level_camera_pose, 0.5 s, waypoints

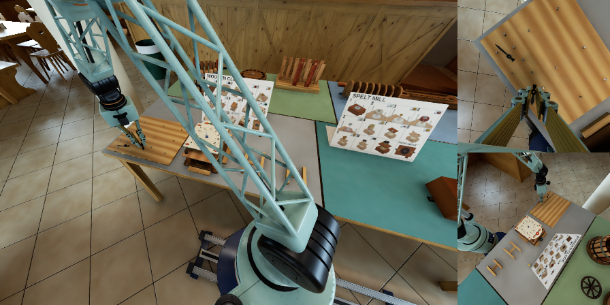R -474 597 566, -3 100 4, 87 1 49, 13. Base. Head -30 50. Camera 671, 0 77 64, 100 0 0
R381649392497600504587501549013 B500500500 E500500

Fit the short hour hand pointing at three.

R424629388498600501561500579007
